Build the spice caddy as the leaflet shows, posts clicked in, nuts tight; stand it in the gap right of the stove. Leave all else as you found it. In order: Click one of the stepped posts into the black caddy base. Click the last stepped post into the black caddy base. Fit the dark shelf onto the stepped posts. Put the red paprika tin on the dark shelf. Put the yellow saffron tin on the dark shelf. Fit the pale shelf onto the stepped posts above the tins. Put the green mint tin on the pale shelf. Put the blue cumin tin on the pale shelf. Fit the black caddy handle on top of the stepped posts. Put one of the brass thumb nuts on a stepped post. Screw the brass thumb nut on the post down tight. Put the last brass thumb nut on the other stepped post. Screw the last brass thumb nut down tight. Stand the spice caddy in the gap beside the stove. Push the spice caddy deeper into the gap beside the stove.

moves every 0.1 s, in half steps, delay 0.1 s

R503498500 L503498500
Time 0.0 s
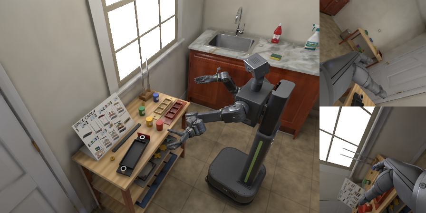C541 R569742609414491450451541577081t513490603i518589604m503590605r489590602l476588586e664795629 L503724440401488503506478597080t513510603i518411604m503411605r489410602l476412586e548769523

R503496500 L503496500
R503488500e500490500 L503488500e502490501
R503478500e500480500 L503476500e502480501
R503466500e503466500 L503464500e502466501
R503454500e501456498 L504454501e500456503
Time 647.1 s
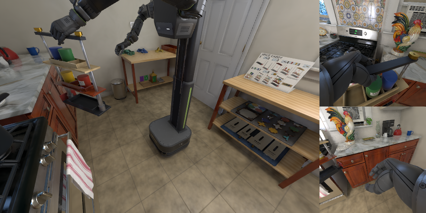C537 R413559522488571430401500517024t513521604i518558606m503558605r489558603l477560591e466486606 L385518408437571532546500589004t509468602i516443605m503459602r490453602l477429592e494470390

hold
hold
hold
hold
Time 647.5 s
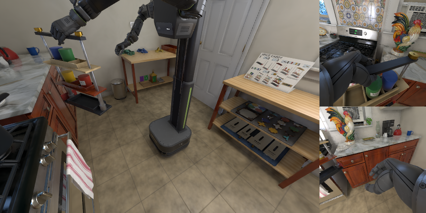C537 R413559522488571431401500517024t513521604i518558606m503558605r489558603l477560591e466486606 L385518408437571532546500589004t509468602i516443605m503459602r490453602l477429592e494470389

hold
hold
hold
hold
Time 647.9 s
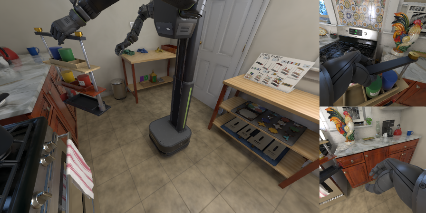C537 R413559522488571431401500517024t513521604i518558606m503558605r489558603l477560591e466486606 L385518408437571532546500589004t509468602i516443605m503459602r490453602l477429592e494470390

L515494476500508502500
L522502453500516502500
L527512433500522502500
L531518430499524504500
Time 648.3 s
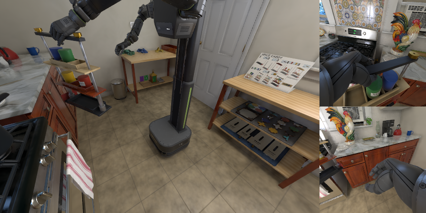C537 R413559523488571430401500517024t513521604i518558606m503558605r489558603l477560591e466486606 L386519405439571534549500587004t510468602i516443605m503459602r490453602l477429592e496471388

L534530428500524502500e532512472
L538542428500524502500
L541550433502524502500
L543556437501522504500
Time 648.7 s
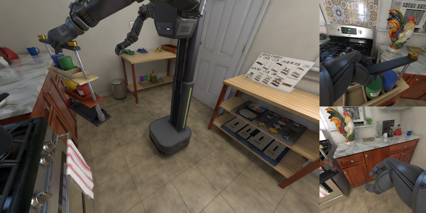C537 R414559522488571431401500517024t513521604i518558606m503558605r489558603l477560591e466486606 L391527392445571544562500578004t509468602i516443605m503459602r490453602l477429592e502475381

L546560444501520504500e520528483
L549564450499516504500e520538483
L554566457500512502500e523556479
L556566461500508502500e531568480
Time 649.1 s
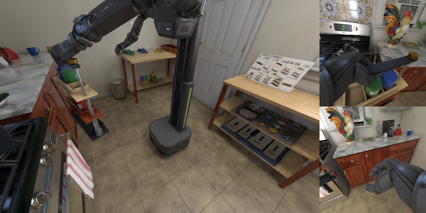C537 R413559522488571431401500517024t513521604i518558606m503558605r489558603l477560591e466486606 L396538384450571550570500571004t509468601i516443605m503459602r490453602l477429592e505479379

L561566466e539574479
L562566470501500504500e547566480
L568564475501496504500
L571564481502492502500
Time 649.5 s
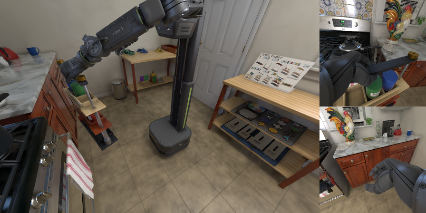C537 R414559522488571431401500517024t513521604i518558606m503558605r489558603l477560591e466486606 L404552377452571551573500569004t510468601i516443605m503459602r490453602l477429592e512490375

L575562486502488502500
L578558486502482502500
L583550485499478504500
L587542485499474504500
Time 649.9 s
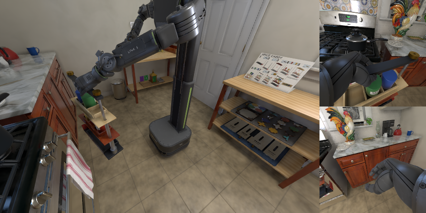C537 R414559522488571431401500517024t513521604i518558606m503558605r489558603l477560591e466486606 L415565374449571549569499573004t509468601i516443605m503459602r490453602l477429592e523505373

L589536485499470504500
L591530486499468504500
L590522488499466504500
L588514489499464504500e576544520
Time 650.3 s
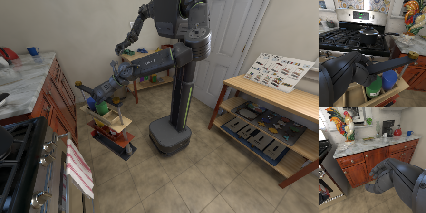C537 R414559522488571431401500517024t513521604i518558606m503558605r489558603l477560591e466486606 L429575371442571540556499583004t510468601i516443605m503459602r490453602l477429592e539519375

L586506491499464504500e570532517
L586500493499464504500e564522517
L585494495499464504500e561514514
L583490497499466504500e557506512
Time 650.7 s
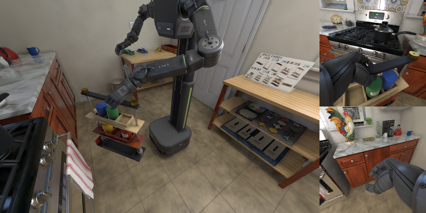C537 R414559522488571431401500517024t513521604i518558606m503558605r489558603l477560591e465486606 L443579369435571527538499592004t509468601i516443605m503459602r490453602l477429592e552525379

L583486497499466504500e551500509
L583482497499466504500e548494506
L585478495499464504500e546486504
L585476495499464504500e544480502
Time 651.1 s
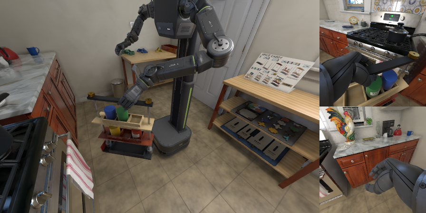C537 R414559522488571431401500517024t513521604i518558606m503558605r489558603l477560591e465486606 L456580367431571513519500598004t509468601i516443605m503459602r490453602l477429592e563526381

L585474495500464502500e540476499
L585474495500466502500e536476501
L579482494500468502500e532480502
L569490495498472502500e524484503
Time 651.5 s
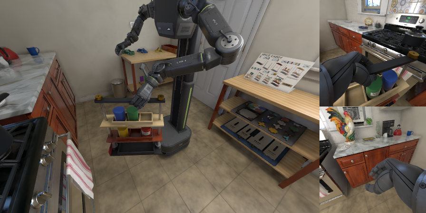C537 R414559522488571431401500517024t513521604i518558606m503558605r489558603l477560591e465486606 L470578365429571499498499600003t510468601i516443605m503459602r490453602l477429592e571522381

L547492496498482502500e512490502
L526490499e502494500
Le496498497
L503488504
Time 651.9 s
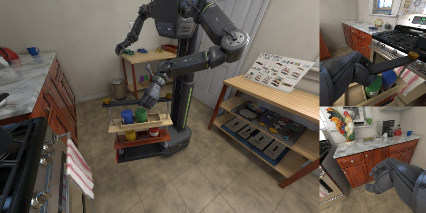C537 R414559522488571431401500517024t513521604i518558606m503558605r489558603l477560591e465486606 L478578364430571490486500599004t509468601i516443605m503459602r490453602l477429592e575520381

hold
hold
hold
hold
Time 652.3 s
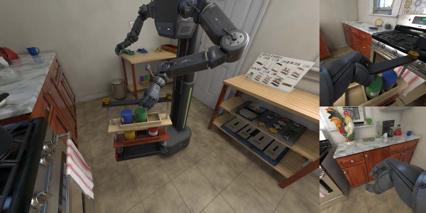C537 R414559522488571431401500517024t513521604i518558606m503558605r489558603l477560591e465486606 L478579364430571491486499599003t509467601i516443605m503459602r490453602l477429592e575520381

hold
hold
hold
hold
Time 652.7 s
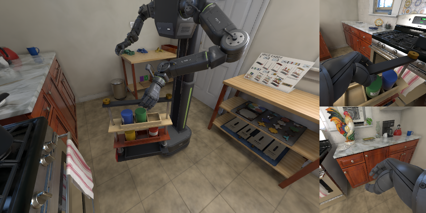C537 R414559522488571431401500517024t513521604i518558606m503558605r489558603l477560591e465486606 L478579364430571491486499599003t509467601i516443605m503459602r490453602l477429592e574520381

hold
hold
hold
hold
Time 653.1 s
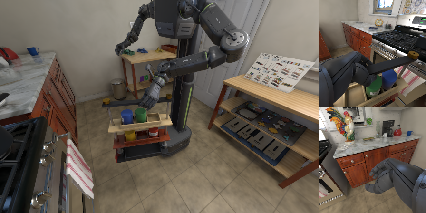C537 R414559522488571431401500517024t513521604i518558606m503558605r489558603l477560591e465486606 L478579364430571490486499599003t509467601i516443605m503459602r490453602l477429592e574520381

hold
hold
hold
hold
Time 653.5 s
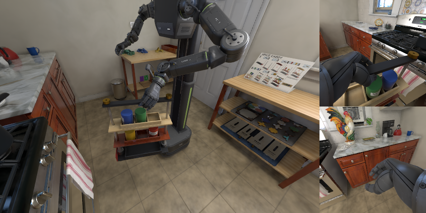C537 R414559522488571431401500517024t513521604i518558606m503558605r489558603l477560591e465486606 L478579364430571491486499599003t509467601i516443605m503459602r490453602l477429592e574520381

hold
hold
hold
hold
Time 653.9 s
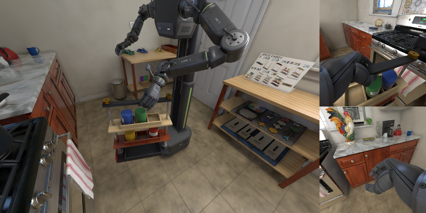C537 R414559522488571431401500517024t513521604i518558606m503558605r489558603l477560591e465486606 L478579364430571490486499599003t509467601i516443605m503459602r490453602l477429592e574520381

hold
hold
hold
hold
